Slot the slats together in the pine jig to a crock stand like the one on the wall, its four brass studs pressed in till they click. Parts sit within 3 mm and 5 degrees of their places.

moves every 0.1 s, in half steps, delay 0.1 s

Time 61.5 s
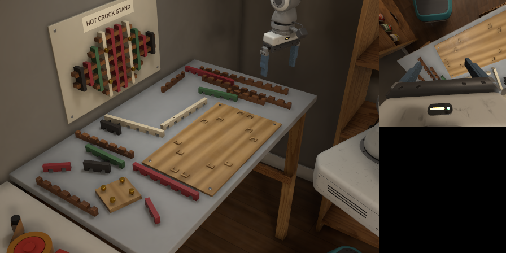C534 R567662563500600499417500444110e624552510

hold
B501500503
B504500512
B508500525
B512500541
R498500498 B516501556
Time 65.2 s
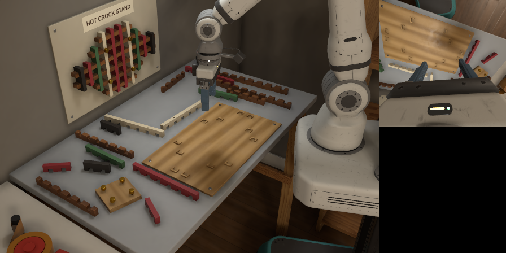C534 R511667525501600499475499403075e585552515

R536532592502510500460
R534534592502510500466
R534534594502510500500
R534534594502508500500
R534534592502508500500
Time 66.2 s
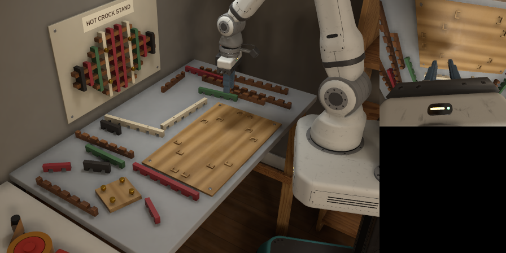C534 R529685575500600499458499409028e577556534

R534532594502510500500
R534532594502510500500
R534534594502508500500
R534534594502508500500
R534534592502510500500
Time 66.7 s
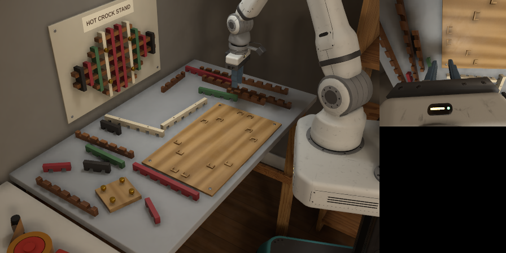C534 R539694600500600499450499413028e574563551

R534534592502510500500
R534536592502510500500
R531538589502510500500
R525540571500508500500
R518538548
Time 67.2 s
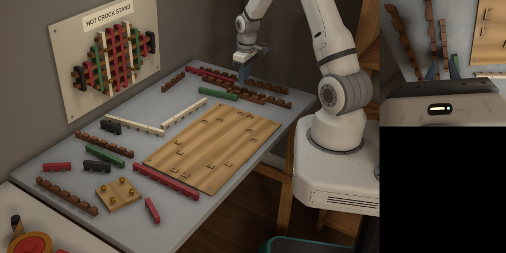C534 R547704624500600500443499418028e575573569

R509524525502502500500
hold
hold
hold
R498516498
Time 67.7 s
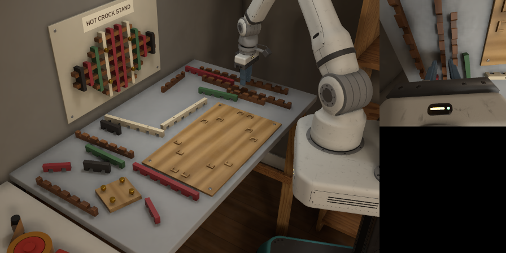C534 R549708628500600500442500419028e575577575

R496534499
R496542499
R500540500
R500530500
R500522500
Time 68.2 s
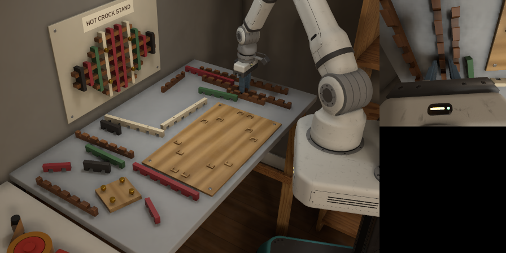C534 R549717628500600500441500419028e573582579

hold
hold
R500500500
hold
R500500500500500498472
hold
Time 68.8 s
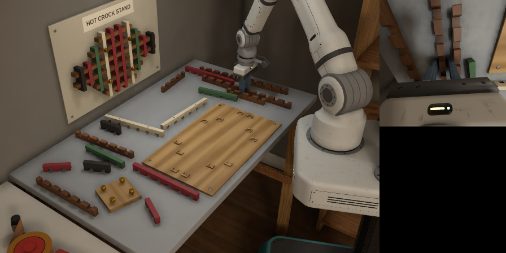C534 R548719628500600500441500419028e572584580

R500500500500500500500
R500500500
hold
hold
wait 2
R500476500
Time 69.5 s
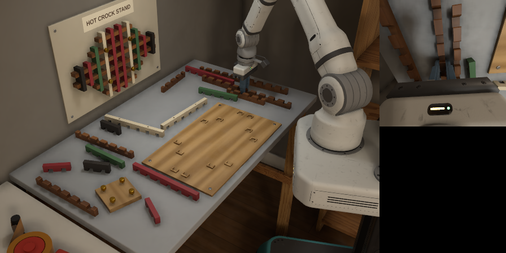C534 R548719628500600500441500419013e572584580

R499452496500502500500
R493436477502512500500
R487436457502522500500
R481454442502530498500
R480476434502536498500
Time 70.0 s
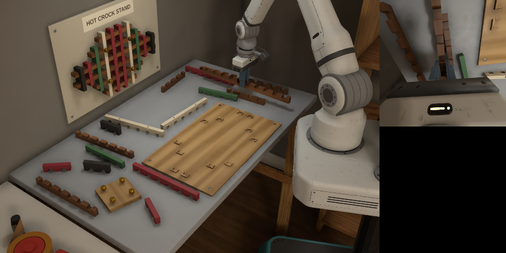C534 R547707624500600501435501424013e574575571

R477490430502538498500
R475496429502536498500
R475498429501536496500
R477500428501538496500
R477500428500538498500
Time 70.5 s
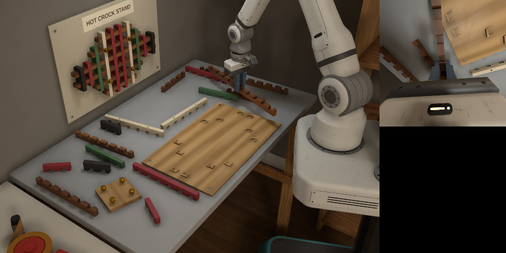C534 R541704605504600503413505451013e570569560

R477500426500538498500
R477498428499536496500
R477498428499536496500
R477500428499538496500
R477500426500538498500
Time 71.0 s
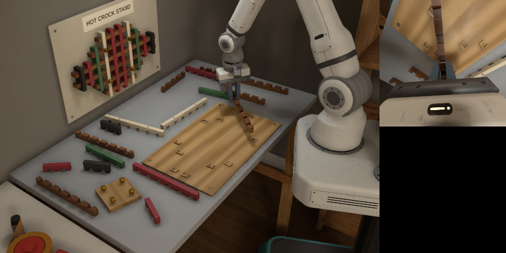C534 R535704586509600502402509483013e565566550

R475500427500538498500
R477500426499538496500
R477500426498536496500
R477500426498536496500
R477500426498538496500
